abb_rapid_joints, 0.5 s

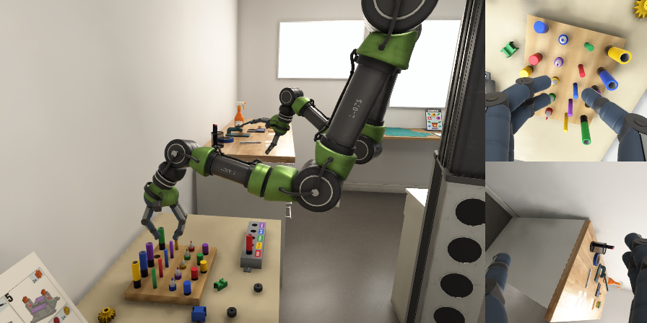R joints 18 3 121 0 -107 0, 569 -374 320, 80 -25 -54, 52 -16 84, 126, tips 0 -75 146, 12 74 147, -12 74 147. L joints 4 11 91 -14 -68 -157, 586 278 165, -5 -3 -100, 90 44 -6, 35, tips 0 27 146, 12 -25 147, -12 -25 147. Torso joints 755. Base. Camera 73 889 594, 40 -87 -28, -91 -42 0
T_ROB_R: MoveAbsJ [17.6,2.6,121.0,0.2,-106.5,-0.2], vmax, fine, tool0;
T_ROB_R: g_MoveTo 126.1;
T_ROB_R: Set_thumb [0.0,-74.9,145.6];
T_ROB_R: Set_index [11.5,73.7,146.7];
T_ROB_R: Set_middle [-11.5,73.7,146.7];
T_ROB_L: MoveAbsJ [4.2,11.3,91.1,-13.7,-68.4,-156.8], vmax, fine, tool0;
T_ROB_L: g_MoveTo 34.7;
T_ROB_L: Set_thumb [0.0,26.6,145.6];
T_ROB_L: Set_index [11.5,-25.3,146.7];
T_ROB_L: Set_middle [-11.5,-25.2,146.7];
Set_torso [754.8];
Set_base [0.0,0.0,0.0];

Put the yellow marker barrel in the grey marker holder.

T_ROB_R: MoveAbsJ [17.6,2.5,121.1,0.2,-106.5,-0.2], vmax, fine, tool0;
T_ROB_R: Set_index [11.5,73.6,146.8];
T_ROB_R: Set_middle [-11.5,73.6,146.8];
T_ROB_L: MoveAbsJ [11.2,22.2,69.1,-12.1,-56.5,-159.1], vmax, fine, tool0;
T_ROB_L: g_MoveTo 34.6;
T_ROB_L: Set_thumb [0.0,26.6,145.5];
T_ROB_L: Set_index [11.5,-24.9,146.7];
T_ROB_L: Set_middle [-11.5,-25.8,146.7];
